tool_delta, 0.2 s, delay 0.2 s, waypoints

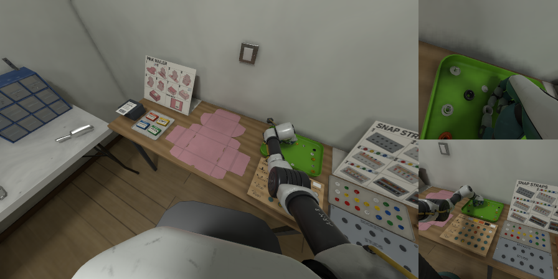R 432 698 488, -1 100 0, 84 1 54, 6, tips 17 32 106, 18 61 107, 6 44 69, -10 40 61, -21 40 54. Base. Camera 1498, 0 80 60, 100 0 0

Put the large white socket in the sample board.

R489494474500500500494t500502499i500497499m500500498r500501499l500501499 B500500500
